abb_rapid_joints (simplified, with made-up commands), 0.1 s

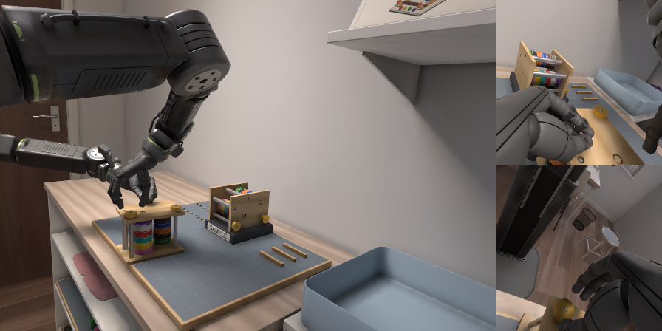R joints 103 7 -124 79 -29 67 73, 428 33 159, 0 0 -100, -88 47 0, 31, tips 12 17 105, 18 61 105, 3 61 105, -11 62 102, -23 63 91. L joints 44 50 -62 95 124 -34 1, 500 83 140, -33 -82 -46, -93 38 -1, 0, tips 14 -38 103, 20 -45 106, 5 -37 103, -9 -35 51, -18 -34 46. Torso joints 729. Base. Camera 52 -617 401, 75 63 -20, 65 -76 6
T_ROB_R: MoveAbsJ [103.2,7.3,-123.5,79.5,-28.6,67.4,73.1], v10, fine, tool0;
T_ROB_R: g_MoveTo 31.0;
T_ROB_R: Set_thumb [12.2,17.5,104.5];
T_ROB_R: Set_index [17.6,61.2,104.9];
T_ROB_R: Set_middle [3.1,61.1,105.1];
T_ROB_R: Set_ring [-10.8,61.7,102.0];
T_ROB_R: Set_little [-23.1,63.3,91.3];
T_ROB_L: MoveAbsJ [43.5,50.2,-61.7,94.8,124.0,-34.4,1.3], v10, fine, tool0;
T_ROB_L: g_MoveTo 0.0;
T_ROB_L: Set_thumb [14.4,-37.6,103.3];
T_ROB_L: Set_index [20.5,-44.7,105.7];
T_ROB_L: Set_middle [4.6,-36.7,102.5];
T_ROB_L: Set_ring [-8.6,-34.7,50.8];
T_ROB_L: Set_little [-17.7,-34.1,45.9];
Set_torso [728.7];
Set_base [0.0,0.0,0.0];

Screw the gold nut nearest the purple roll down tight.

T_ROB_R: MoveAbsJ [102.1,7.2,-122.1,78.6,-30.4,69.2,73.0], v60, fine, tool0;
T_ROB_R: g_MoveTo 31.1;
T_ROB_R: Set_thumb [12.2,17.6,104.5];
T_ROB_R: Set_index [18.3,62.0,105.0];
T_ROB_R: Set_middle [2.4,61.0,105.2];
T_ROB_R: Set_ring [-10.7,61.3,102.0];
T_ROB_R: Set_little [-23.0,63.3,91.3];
T_ROB_L: MoveAbsJ [43.3,50.1,-61.7,94.6,124.1,-34.5,1.0], v20, fine, tool0;
T_ROB_L: Set_thumb [13.7,-39.6,102.4];
T_ROB_L: Set_index [19.8,-42.5,104.9];
T_ROB_L: Set_middle [5.0,-39.6,104.4];
T_ROB_L: Set_ring [-8.7,-34.7,50.7];
T_ROB_L: Set_little [-17.4,-34.1,45.8];
Set_base [0.0,-0.1,0.0];
